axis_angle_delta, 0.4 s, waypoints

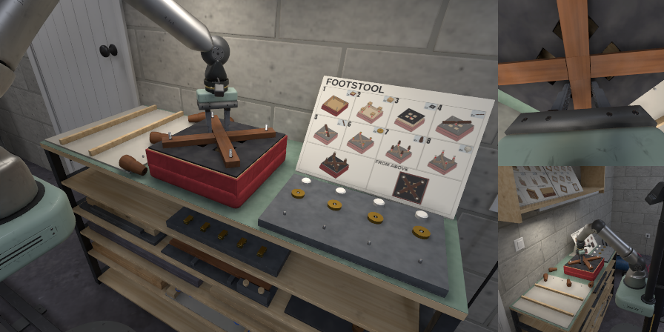R 558 -149 117, 1 1 -100, -71 71 0, 40. Base. Camera -92 -617 457, 76 42 -51, 49 -87 2

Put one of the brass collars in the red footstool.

position: 0.0 0.0 0.8; gripper: 5.6
